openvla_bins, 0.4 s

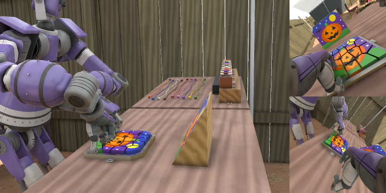R -128 155 881, 6 98 20, 26 -21 94, 27, tips 16 18 106, 16 76 108, 6 43 74, -10 40 66. L -138 134 1219, 5 98 20, -97 0 24, 19, tips 17 -23 107, 17 -69 108, 6 -44 63, -10 -42 56. Base. Camera 1252, -6 -98 -20

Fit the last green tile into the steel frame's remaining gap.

128 128 128 128 128 128 71 128 128 128 128 128 128 128 128 128 128 128 128 129 137 130 128 123 127 10 128 128 128 128 128 128 128 128 128 128 128 128 128 128 128
